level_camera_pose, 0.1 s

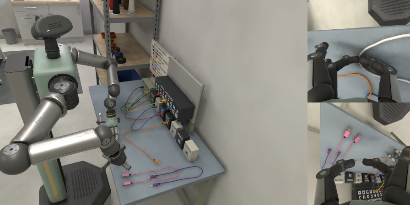R -92 867 667, 16 92 35, -81 -8 58, 16, tips 0 -18 129, 23 101 131, 0 16 130, -23 102 129. L -188 1011 977, 11 92 -39, -19 40 89, 0, tips 0 9 129, 23 -78 145, 0 -5 132, -23 -79 145. Base. Camera 1020, 4 59 81, 100 -8 0
R477717417516592535419492558016t500500500i500500500m500500500r500500500 L453753494511592461481540589000t500500500i500500500m500500500r500500500 B500500500

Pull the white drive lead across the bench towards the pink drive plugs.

Ri500502498 L453753494511591461481540589004t500507499i500480488m500492498r500483489
